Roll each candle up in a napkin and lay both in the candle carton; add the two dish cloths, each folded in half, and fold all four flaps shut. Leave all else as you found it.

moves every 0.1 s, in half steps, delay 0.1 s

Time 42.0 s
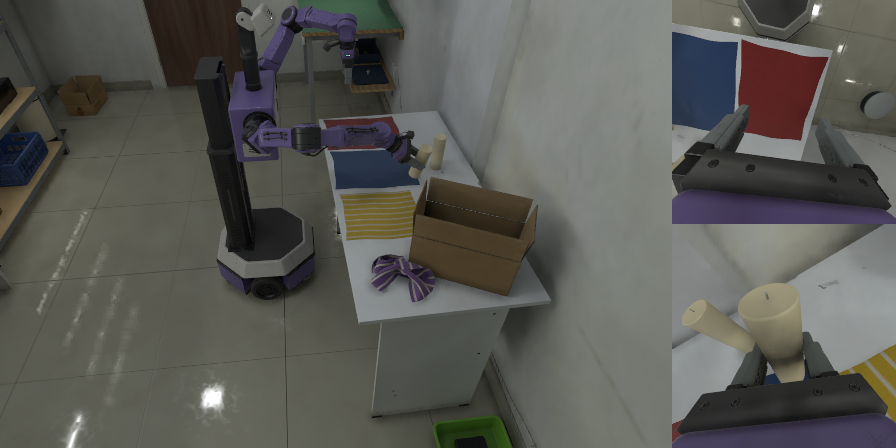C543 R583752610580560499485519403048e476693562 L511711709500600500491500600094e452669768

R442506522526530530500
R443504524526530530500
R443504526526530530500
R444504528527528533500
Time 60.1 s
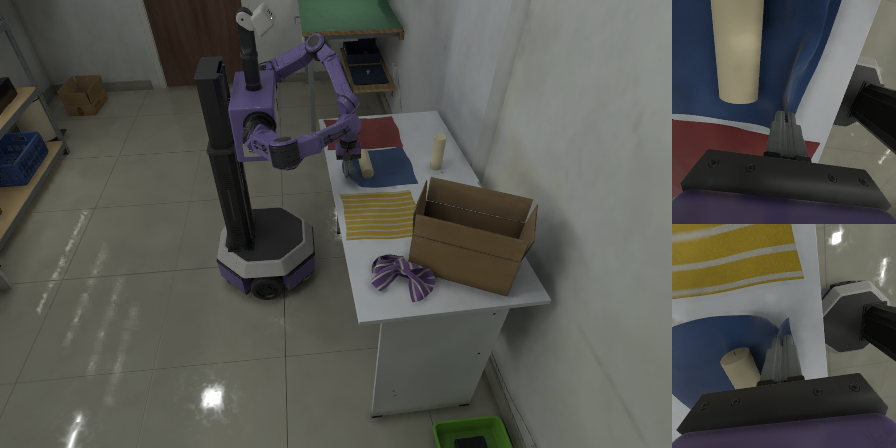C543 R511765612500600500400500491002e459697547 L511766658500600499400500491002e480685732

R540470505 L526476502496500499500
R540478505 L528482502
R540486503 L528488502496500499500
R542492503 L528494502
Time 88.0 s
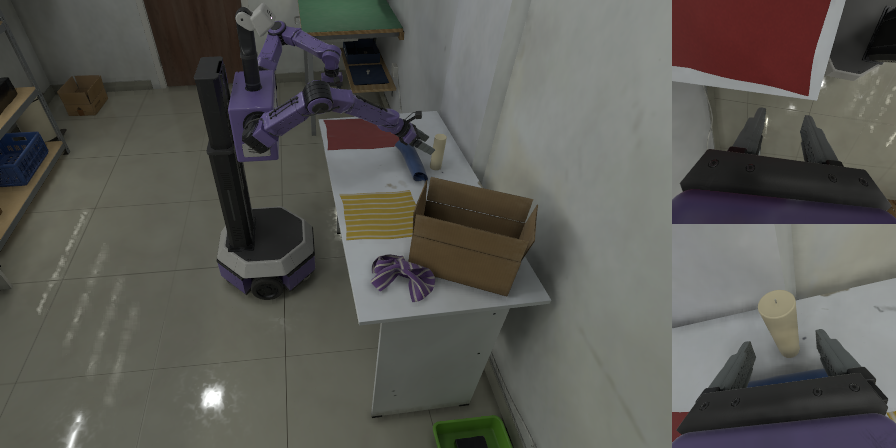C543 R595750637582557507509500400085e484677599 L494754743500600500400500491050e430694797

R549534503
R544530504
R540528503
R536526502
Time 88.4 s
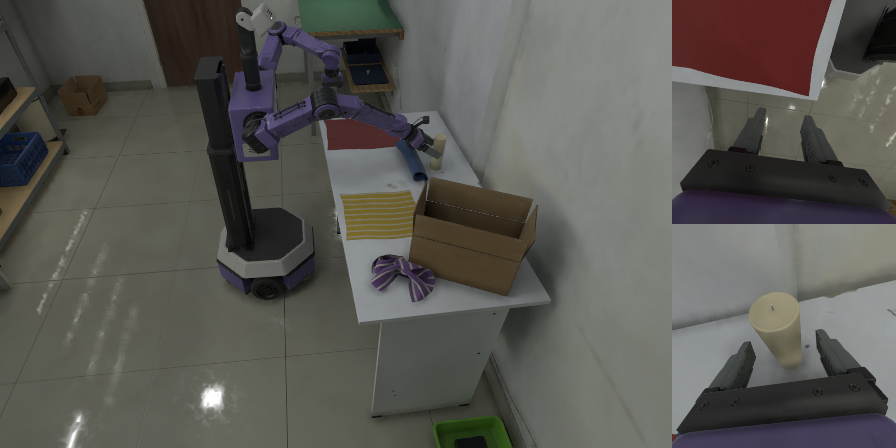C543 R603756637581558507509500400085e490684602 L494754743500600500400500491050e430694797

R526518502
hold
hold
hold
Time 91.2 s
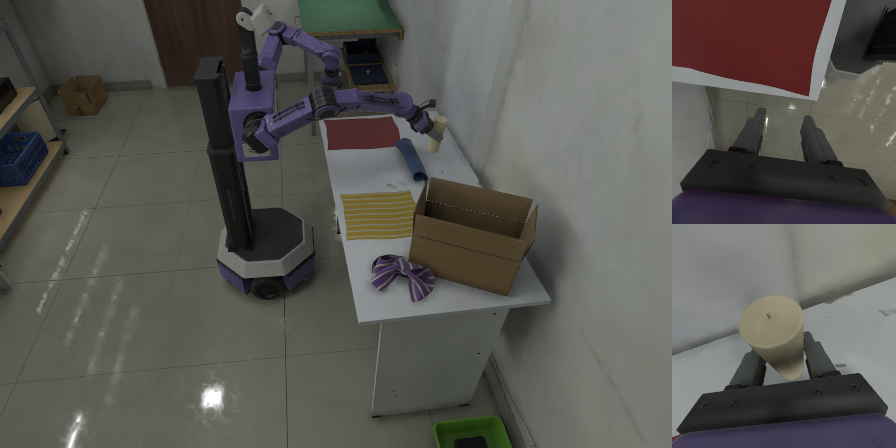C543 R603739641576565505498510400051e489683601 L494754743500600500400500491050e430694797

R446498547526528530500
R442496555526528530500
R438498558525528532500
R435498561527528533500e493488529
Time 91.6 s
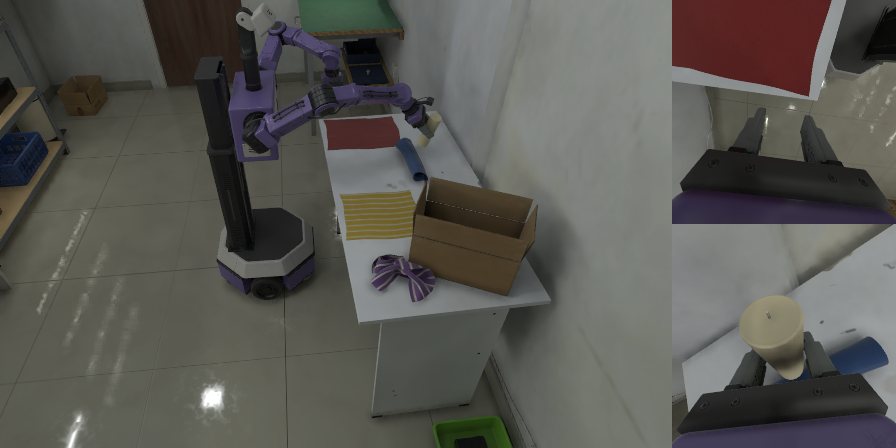C543 R595739647565576504481522404051e488681604 L494754743500600500400500491050e430694797

R432500563525528532500e493488529
R432500563526530530500
R432498565526530530500
R432498563526530530500
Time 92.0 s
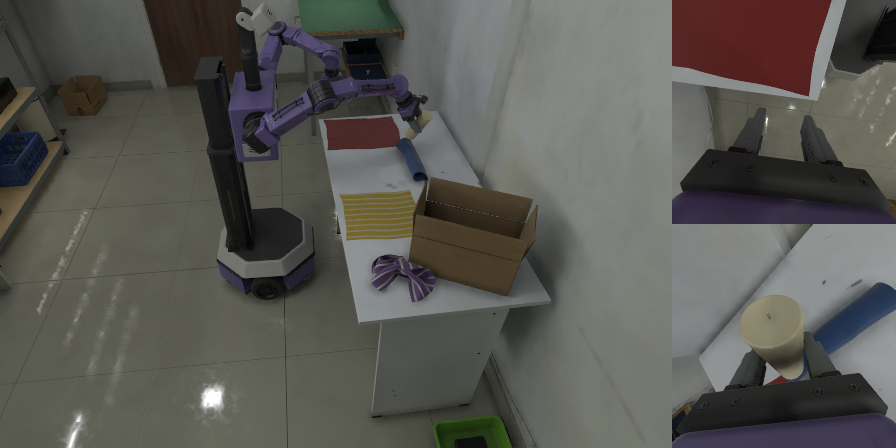C543 R585739657551586507462530412051e487680608 L494754743500600500400500491050e430694797

R434500563527528533500
R435500561527528533500
R435504559525528532500
R435506559526528530500
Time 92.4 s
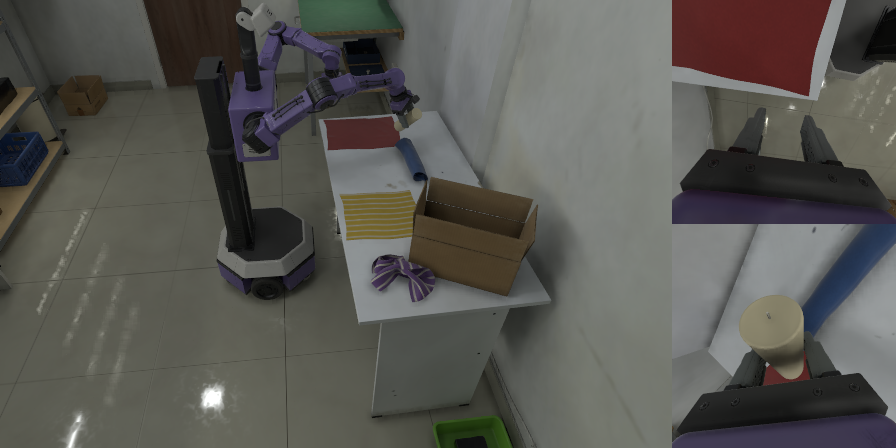C543 R575739667537592512443533425051e487679611 L494754743500600500400500491050e430694797

R433510561526528530500
R430514564526528530500
R428518566526528530500
R425522569527528533500
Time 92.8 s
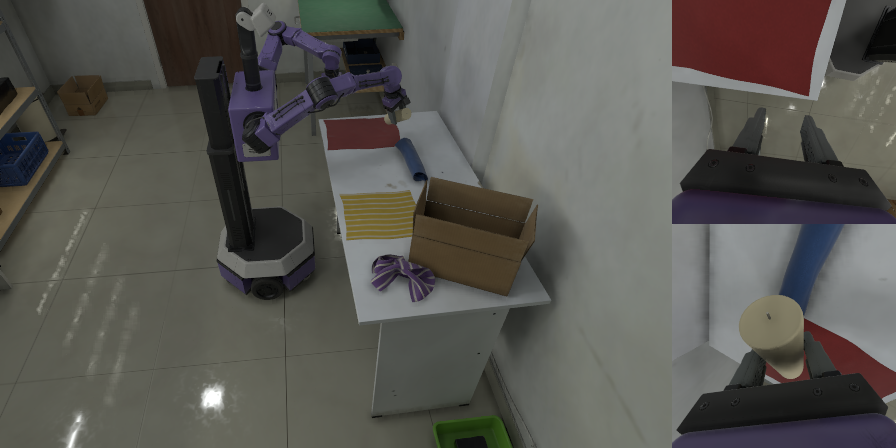C543 R565741676525595521427532439051e487679612 L494754743500600500400500491050e430694797

R425526569527528533500
R425528569527528533500e503504497
R428532566526530530500
R428534564526530530500
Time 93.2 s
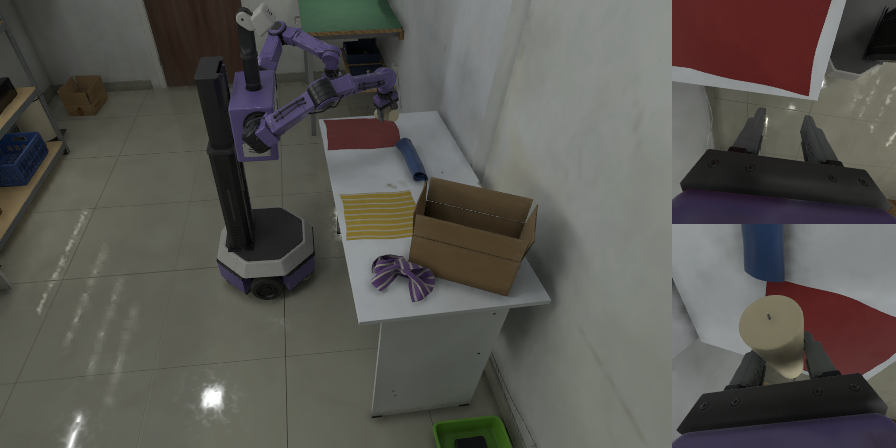C543 R553745687512594532414526456051e488680611 L494754743500600500400500491050e430694797

R432536563526528530500
R438538558528528531500
R442540555528528531500
R448542548528528531500
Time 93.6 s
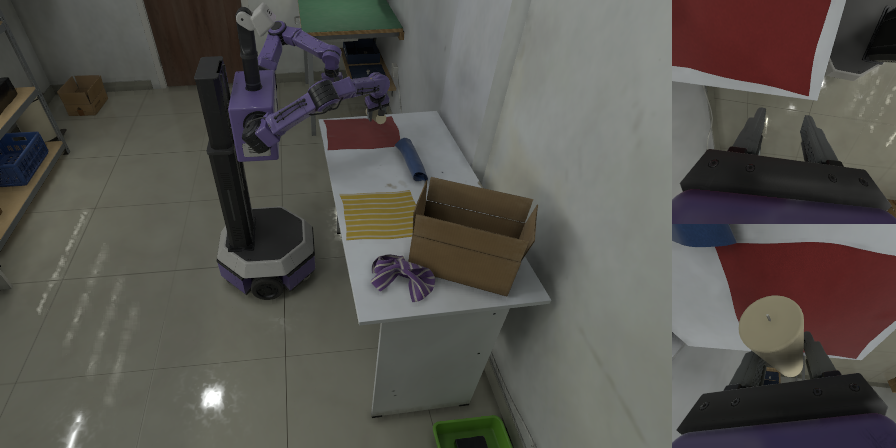C543 R542751697503590543405516473051e489682610 L494754743500600500400500491050e430694797

R453542543526528530500
R461548534519520523500e523544481
R467554527
R475564521
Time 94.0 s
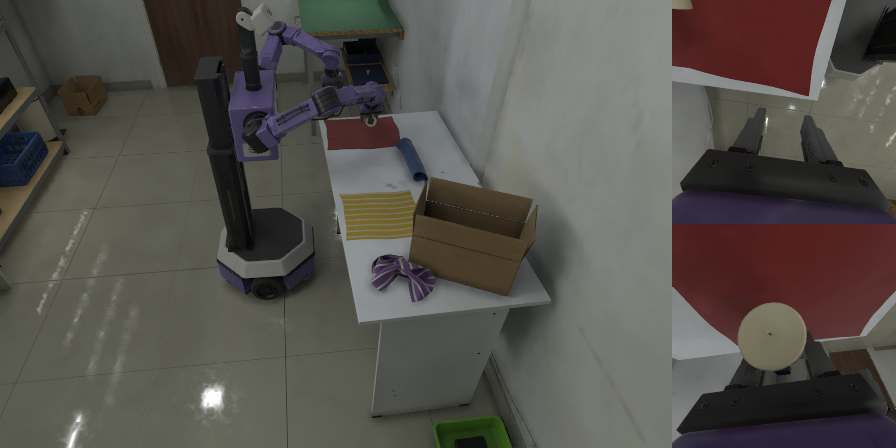C543 R535758704496583555401502489051e492687608 L494754743500600500400500491050e430694797

R480566516
R485552511
R491532504500500500500
R498512502
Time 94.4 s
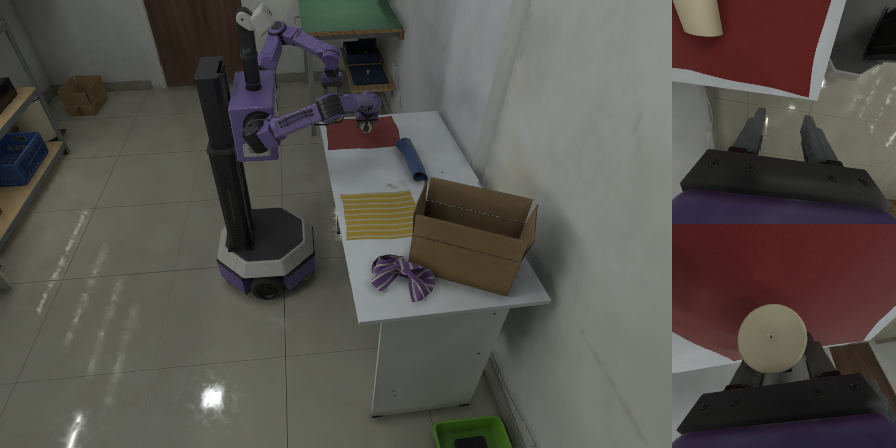C543 R531767708495582557400500491050e494692608 L494754743500600500400500491050e430694797

hold
hold
hold
R500504500
R500510500
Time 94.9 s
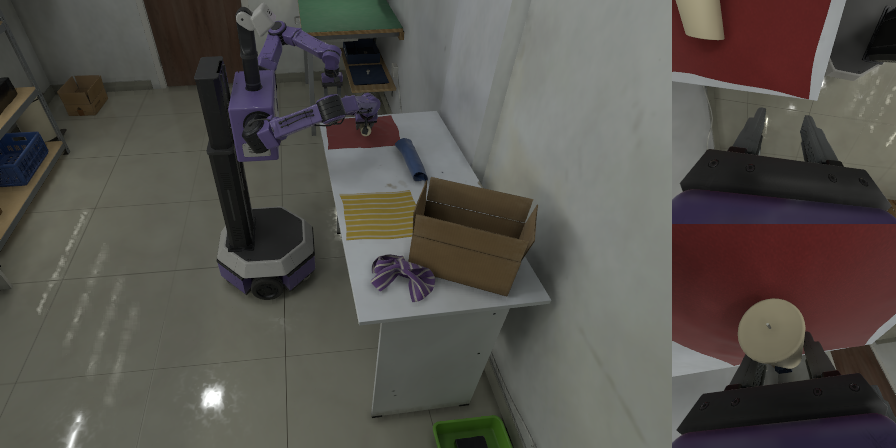C543 R531769708495582557400500491050e494693609 L494754743500600500400500491050e430694797

R500516500
R500518500
R500518500
R498516500
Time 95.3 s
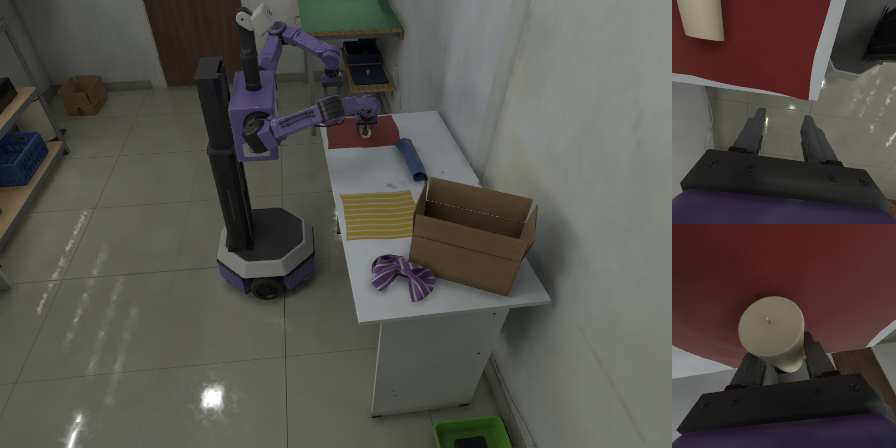C543 R531771708495582557400500491050e495694609 L494754743500600500400500491050e430694797

hold
hold
hold
hold
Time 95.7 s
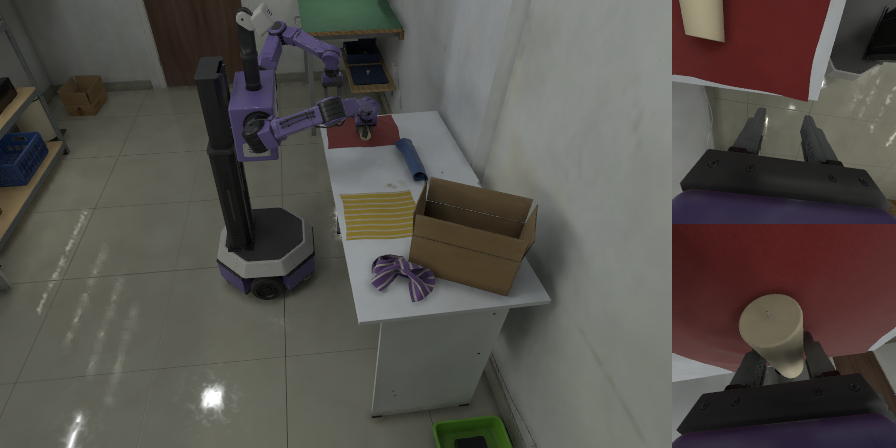C543 R531773708495582557400500491050e495695609 L494754743500600500400500491050e430694797

R500500500500500500518
hold
hold
hold
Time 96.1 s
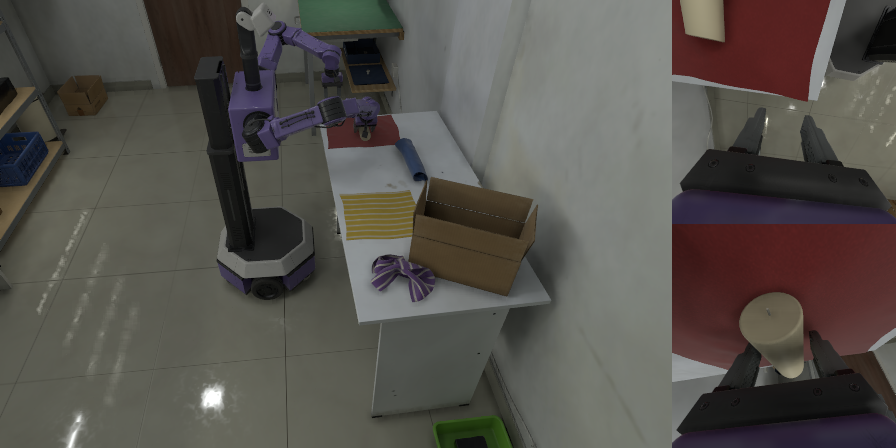C543 R531773708495582557400500491068e495695609 L494754743500600500400500491050e430694797

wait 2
R501456486 L499504494500500500496
R502416472 L498508489
R503400458496500499500 L496512483
R499418451492500500500 L495514478
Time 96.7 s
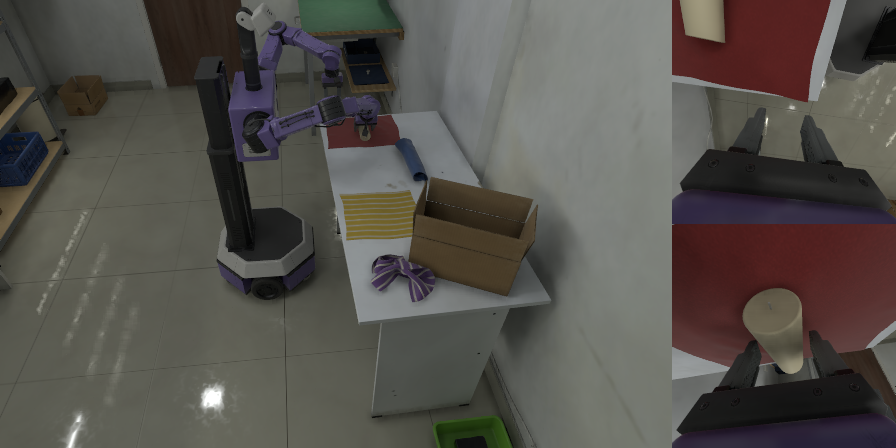C543 R531769706495582557400500491068e494693607 L494755742500600500400500491050e431693797

R484452443480500499500 L496514474
R467478437467500499500 L498516473
R442494431458500497500 L498518471
R422500429452500495500 L499518469
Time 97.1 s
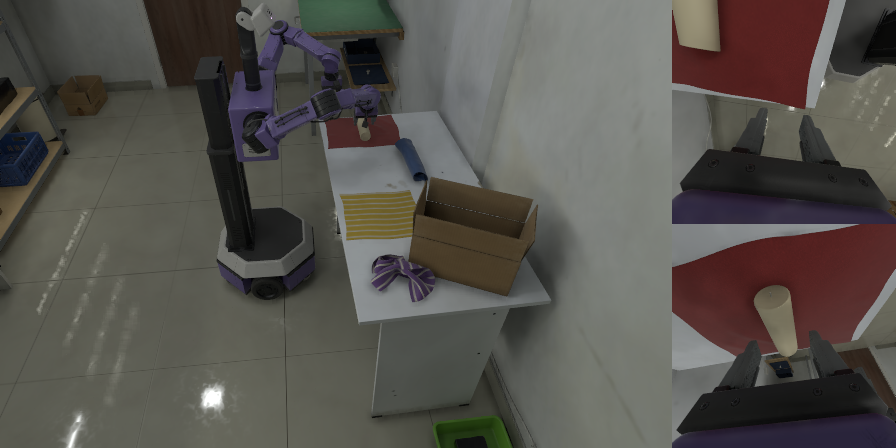C543 R529758698496586551400500491068e490684603 L494757739500600500400500491046e433692796

R407502432449500497500 L499520467
R402506437449500497500e432420538 L499524467
R401516449453500498500 L497532467
R405532460458500497500 L497538469
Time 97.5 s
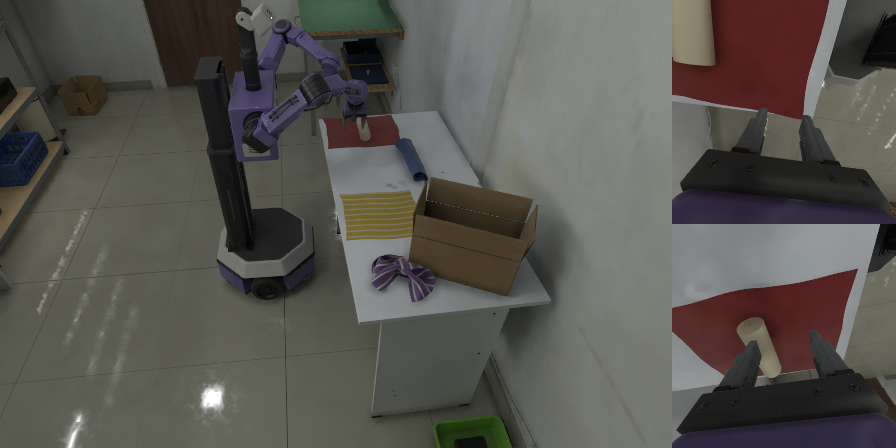C543 R517758688498596528400500491068e481671605 L494760734500600500400500491046e437691794

R404554470462500497500 L495548468
R409570475466500498500 L496552470
R432560483476500499500 L497542477
R461538489
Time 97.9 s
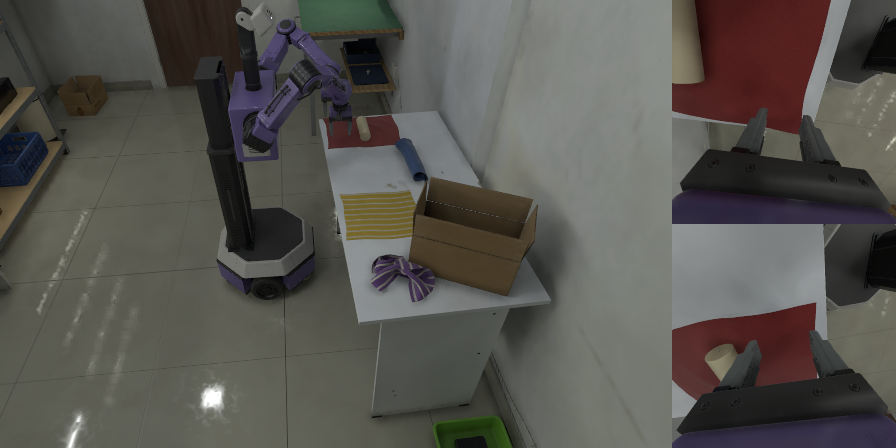C543 R502765682500600507400500491068e473665614 L493767729500600500400500491046e442690792

R485514495494500501500
hold
hold
R500500500
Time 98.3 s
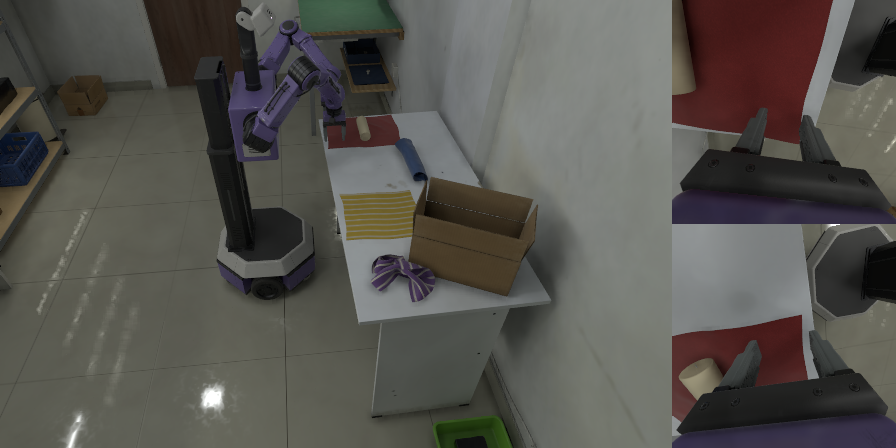C543 R497770681500600500400500491068e472664618 L493770727500600500400500491046e444691791

R502506500500500500478 L500506502
R502514500 L502514502
R502522502 L503522503
R503526503 L505524503
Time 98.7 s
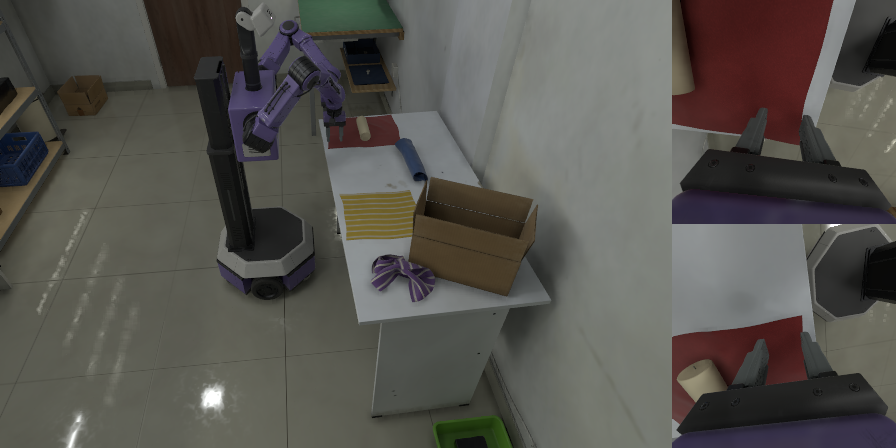C543 R497771681500600500400500491046e472665619 L493771727500600500400500491046e445691791

R503526503 L505522503
R502522500 L503520503
R500518500 L500518502
R500516500 L500514500
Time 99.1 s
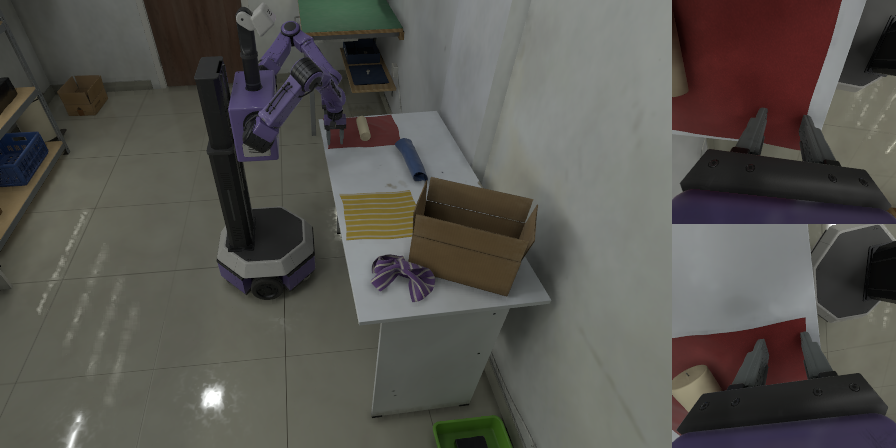C543 R497775681500600500400500491046e474666621 L494775728500600500400500491046e446692791

R500512500 L500512500
R500510500 L500510500
R500506500 L500508500
hold
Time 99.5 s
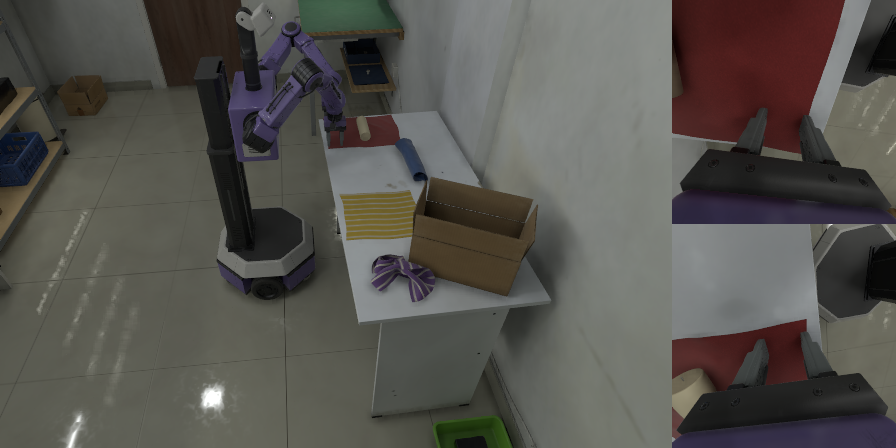C543 R497776681500600500400500491046e475667621 L494776728500600500400500491046e447692791

hold
R502506500500500500497 L502506500500500500497
hold
R504506501 L506506501500500500497
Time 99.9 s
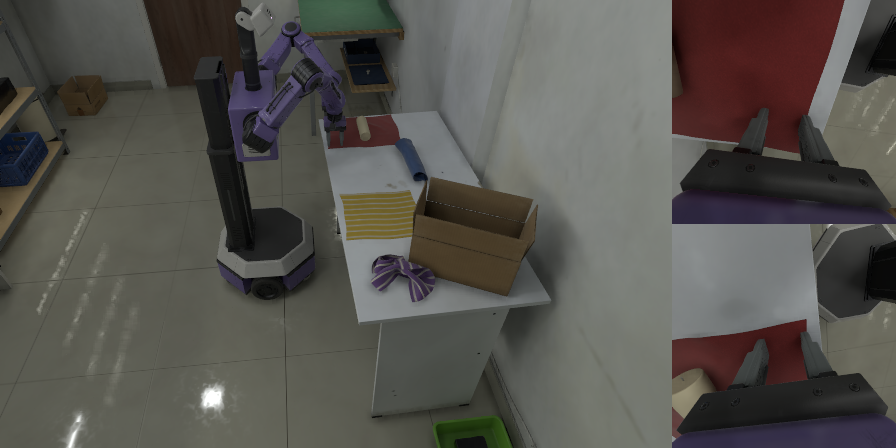C543 R497776681500600500400500491043e475667622 L494776728500600500400500491044e447692791

R506506499500500500497
R508504500 L508506502500500500497
R508504500500500500497 L508506502
R508506500 L508506502500500500497
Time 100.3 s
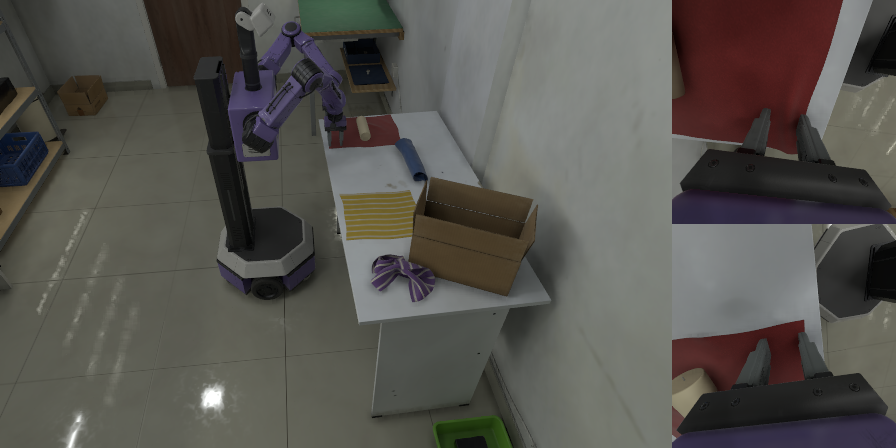C543 R498776682500600500400500491038e475667622 L494776728500600500400500491038e447692791

R508506500500500500497 L508506502
R508506500 L508506502500500500497
R508504500500500500497 L508506502
R508504500 L508506502500500500497
